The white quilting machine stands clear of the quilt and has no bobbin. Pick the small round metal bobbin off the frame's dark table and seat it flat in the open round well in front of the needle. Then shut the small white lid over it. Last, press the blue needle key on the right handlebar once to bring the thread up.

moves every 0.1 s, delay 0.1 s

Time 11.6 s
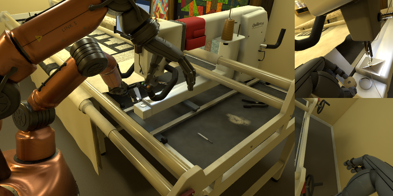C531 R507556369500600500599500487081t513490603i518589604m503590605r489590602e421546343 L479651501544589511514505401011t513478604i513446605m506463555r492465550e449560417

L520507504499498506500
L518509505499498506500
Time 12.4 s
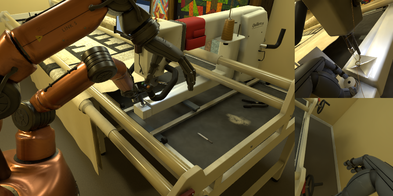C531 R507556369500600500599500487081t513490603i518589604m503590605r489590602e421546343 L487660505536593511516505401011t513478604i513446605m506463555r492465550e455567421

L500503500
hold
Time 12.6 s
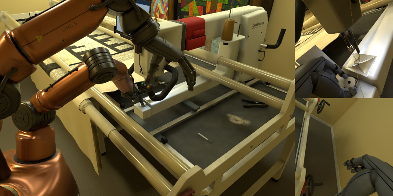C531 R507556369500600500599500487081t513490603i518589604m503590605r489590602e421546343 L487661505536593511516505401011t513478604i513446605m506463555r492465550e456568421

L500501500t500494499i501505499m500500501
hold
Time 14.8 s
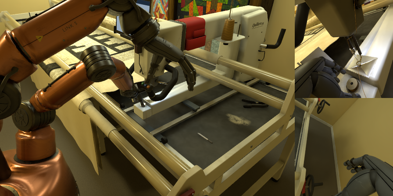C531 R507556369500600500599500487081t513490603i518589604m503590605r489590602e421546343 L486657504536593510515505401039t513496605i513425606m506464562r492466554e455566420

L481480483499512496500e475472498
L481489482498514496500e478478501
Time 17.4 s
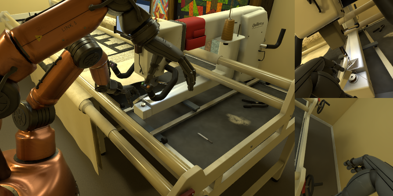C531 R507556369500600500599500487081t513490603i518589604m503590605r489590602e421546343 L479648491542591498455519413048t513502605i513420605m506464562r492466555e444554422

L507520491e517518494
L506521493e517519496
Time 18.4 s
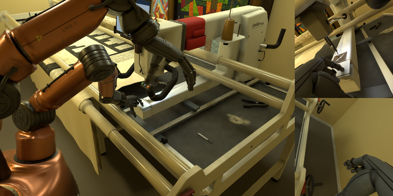C531 R507556369500600500599500487081t513490603i518589604m503590605r489590602e421546343 L482659487542591498455519413048t513502605i513420605m506464562r492466555e454565418

hold
hold
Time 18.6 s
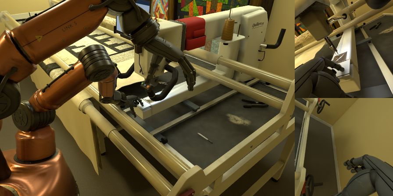C531 R507556369500600500599500487081t513490603i518589604m503590605r489590602e421546343 L482659487542591498455519413048t513502605i513420605m506464562r492466555e454565418

hold
hold
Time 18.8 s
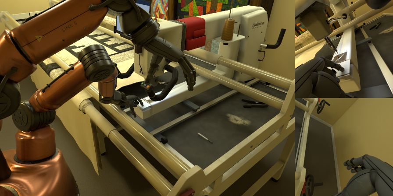C531 R507556369500600500599500487081t513490603i518589604m503590605r489590602e421546343 L482659487542591498455519413048t513502605i513420605m506464562r492466555e454565418

hold
hold
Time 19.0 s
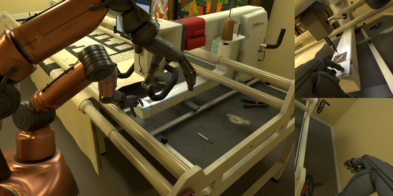C531 R507556369500600500599500487081t513490603i518589604m503590605r489590602e421546343 L482659487542591498455519413048t513502605i513420605m506464562r492466555e454565418

hold
hold
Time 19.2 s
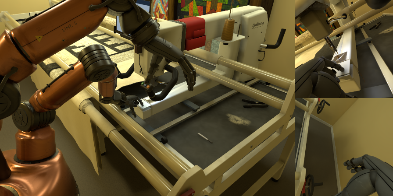C531 R507556369500600500599500487081t513490603i518589604m503590605r489590602e421546343 L482659487542591498455519413048t513502605i513420605m506464562r492466555e454565418

hold
hold
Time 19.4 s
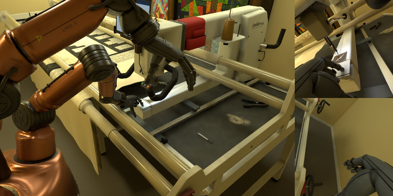C531 R507556369500600500599500487081t513490603i518589604m503590605r489590602e421546343 L482659487542591498455519413048t513502605i513420605m506464562r492466555e454565418

hold
hold
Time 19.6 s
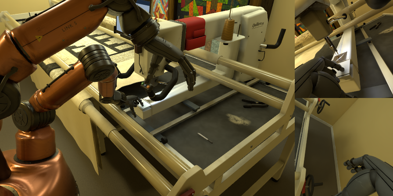C531 R507556369500600500599500487081t513490603i518589604m503590605r489590602e421546343 L482659487542591498455519413048t513502605i513420605m506464562r492466555e454565418

hold
hold
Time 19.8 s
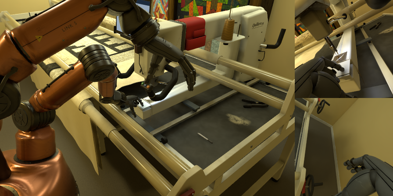C531 R507556369500600500599500487081t513490603i518589604m503590605r489590602e421546343 L482659487542591498455519413048t513502605i513420605m506464562r492466555e454565418

hold
hold
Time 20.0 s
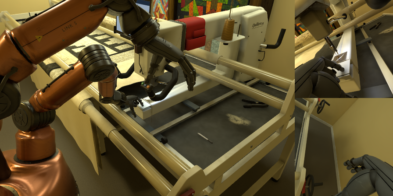C531 R507556369500600500599500487081t513490603i518589604m503590605r489590602e421546343 L482659487542591498455519413048t513502605i513420605m506464562r492466555e454565418

hold
hold
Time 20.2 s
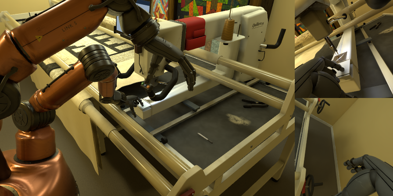C531 R507556369500600500599500487081t513490603i518589604m503590605r489590602e421546343 L482659487542591498455519413048t513502605i513420605m506464562r492466555e454565418

L500499499
L499494498
L497486497500499500500
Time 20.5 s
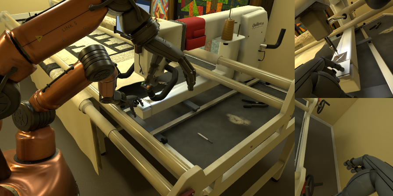C531 R507556369500600500599500487081t513490603i518589604m503590605r489590602e421546343 L482659486542591498455519413048t513502605i513420605m506464562r492466555e453564418

L497475491500497501500
L498467484501494502500e471472470
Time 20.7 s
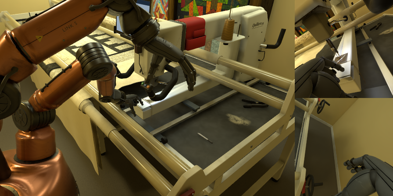C531 R507556369500600500599500487081t513490603i518589604m503590605r489590602e421546343 L482657486542591499456519412048t513502605i513420605m506464562r492466555e451562417

L500467481501492503500e469476463
L501471481500491504500e471483465
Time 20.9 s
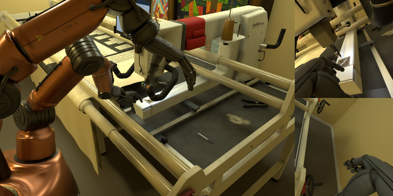C531 R507556369500600500599500487081t513490603i518589604m503590605r489590602e421546343 L481648482540592502460519410048t513502605i513420605m506464562r492466555e442553407

L502476482500492503500
L501476481501492503500
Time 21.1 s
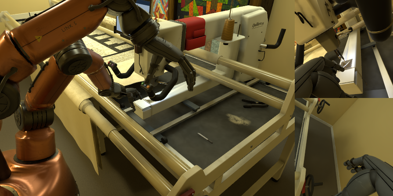C531 R507556369500600500599500487081t513490603i518589604m503590605r489590602e421546343 L481643479537593504464518408048t513502605i513420605m506464562r492466555e439552404

L498472474502490502500
L496467466502489501500
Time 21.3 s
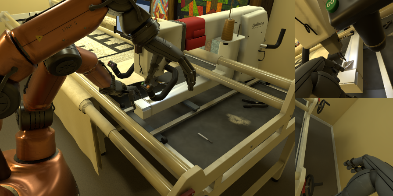C531 R507556369500600500599500487081t513490603i518589604m503590605r489590602e421546343 L482638475535593507470518406048t513502605i513420605m506464562r492466555e433550397

L493469465502490500500
L492474469503492498500
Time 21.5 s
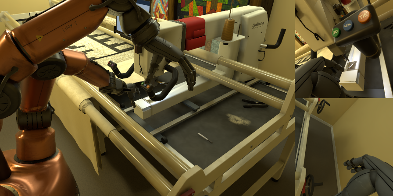C531 R507556369500600500599500487081t513490603i518589604m503590605r489590602e421546343 L481631468534593511477520405048t513502605i513420605m506464562r492466555e424548387

L493480475503494498500
L495483479502496498500
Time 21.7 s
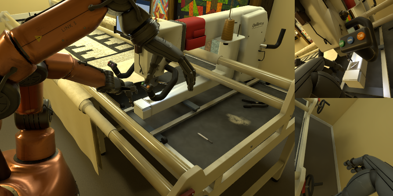C531 R507556369500600500599500487081t513490603i518589604m503590605r489590602e421546343 L479625462534593516484522404048t513502605i513420605m506464562r492466555e417549379

L497478476502496496500
L501471473503497495500
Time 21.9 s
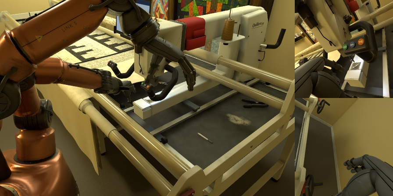C531 R507556369500600500599500487081t513490603i518589604m503590605r489590602e421546343 L478621457535592518488524404048t513502605i513420605m506464562r492466555e411551373

L510469476502499493500
L518472484501501493500
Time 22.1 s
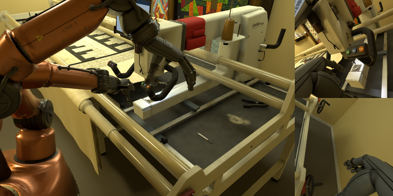C531 R507556369500600500599500487081t513490603i518589604m503590605r489590602e421546343 L478615451538590522491527404048t513502605i513420605m506464562r492466555e404553368

L518480492500503495500
L513488498500503497500
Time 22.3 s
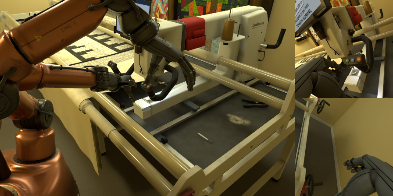C531 R507556368500600500599500487081t513490603i518589604m503590605r489590602e421546343 L482609447543587522492528404048t513502605i513420605m506464562r492466555e402553367

L506494500
L502498500500500499500
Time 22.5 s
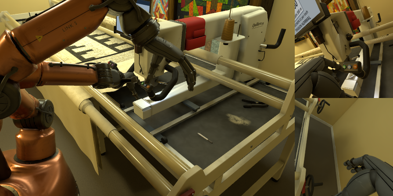C531 R507556369500600500599500487081t513490603i518589604m503590605r489590602e421546343 L485606447546586521490528405048t513502605i513420605m506464562r492466555e402552368

hold
hold
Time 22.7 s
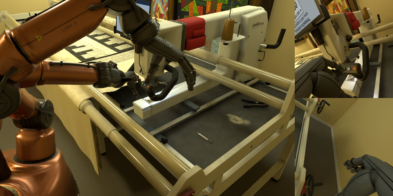C531 R507556369500600500599500487081t513490603i518589604m503590605r489590602e421546343 L485605447546586521491528405048t513502605i513420605m506464562r492466555e402552368

L502503504
L505506507
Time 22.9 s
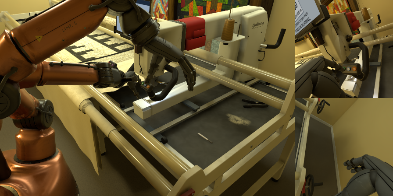C531 R507556369500600500599500487081t513490603i518589604m503590605r489590602e421546343 L486605447547586521491528405048t513502605i513420605m506464562r492466555e403553368

L507508507
L508509507
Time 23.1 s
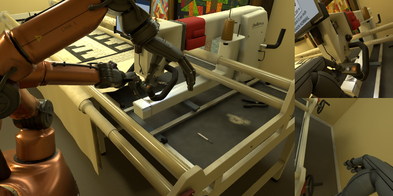C531 R507556369501600500599500487081t513490603i518589604m503590605r489590602e421546343 L487607448547586521491528405048t513502605i513420605m506464562r492466555e404553368

L506507506
L504505504e506498505
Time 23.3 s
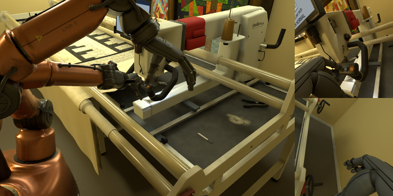C531 R507556369500600500599500487081t513490603i518589604m503590605r489590602e421546343 L489609450547586521491528405048t513502605i513420605m506464562r492466555e409553369

hold
L501502501
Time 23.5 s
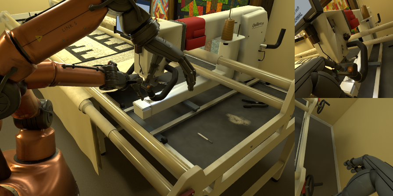C531 R507556369501600500599500487081t513490603i518589604m503590605r489590602e421546343 L489610451547586521491528405048t513502605i513420605m506464562r492466555e409553370

hold
hold
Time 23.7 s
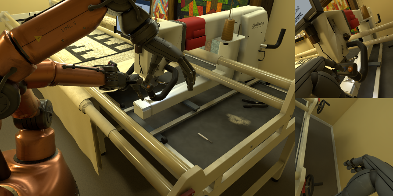C531 R507556369501600500599500487081t513490603i518589604m503590605r489590602e421546343 L489610451547586521491529405048t513502605i513419605m506464562r492466555e409553370

hold
hold
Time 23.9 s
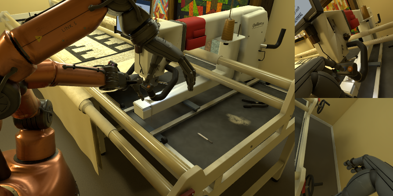C531 R507556369500600500599500487081t513490603i518589604m503590605r489590602e421546343 L490610451547586521491529405049t513502605i513419605m506464562r492466555e409553370

hold
Li499501500
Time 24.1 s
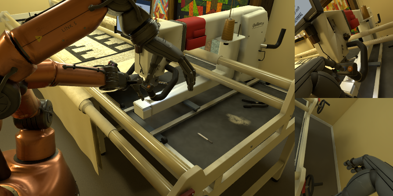C531 R507556369500600500599500487081t513490603i518589604m503590605r489590602e421547343 L490610451547586521491529405049t513502605i513419605m506464562r492466555e409553370

hold
hold
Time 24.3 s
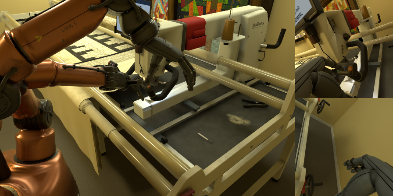C531 R507556369500600500599500487081t513490603i518589604m503590605r489590602e421546343 L490610451547586521491529405049t513502605i513419605m506464562r492466555e409553370

hold
hold
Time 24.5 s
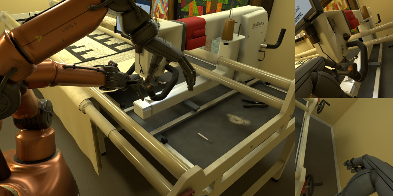C531 R507556369500600500599500487081t513490603i518589604m503590605r489590602e421546343 L490610451547586521491529405049t513502605i513419605m506464562r492466555e409553370

hold
hold
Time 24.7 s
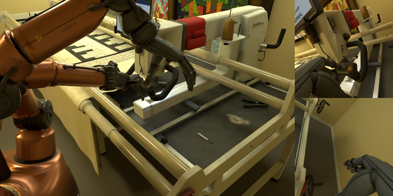C531 R507556369500600500599500487081t513490603i518589604m503590605r489590602e421546343 L490610451547586521491529405049t513502605i513419605m506464562r492466555e409553370

hold
Li499502500
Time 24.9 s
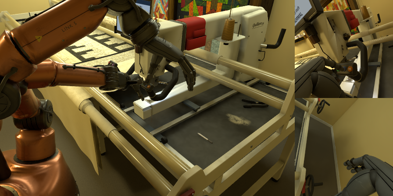C531 R507556369500600500599500487081t513490603i518589604m503590605r489590602e421546343 L490610451547586521491529405049t513502605i513419605m506464562r492466555e409553370

hold
hold
hold
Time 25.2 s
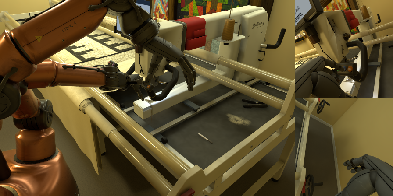C531 R507556369500600500599500487081t513490603i518589604m503590605r489590602e421547343 L490610451547586521491529405048t513502605i512419605m506464562r492466555e409553370

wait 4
Li500501501
Le498495505
Le497491510
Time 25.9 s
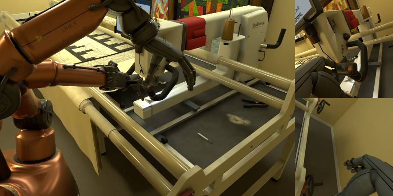C531 R507556369500600500599500487081t513490603i518589604m503590605r489590602e421546343 L490610451547586521491529405048t513502605i512420605m506464562r492466555e409552371

Le496489513
Le496489514
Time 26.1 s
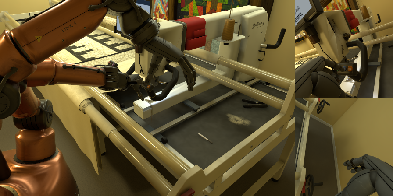C531 R507556369500600500599500487081t513490603i518589604m503590605r489590602e421546343 L490610451547586521491529405048t513502605i512420606m506464562r492466555e408551372

L500502501e495489515
Le495488518
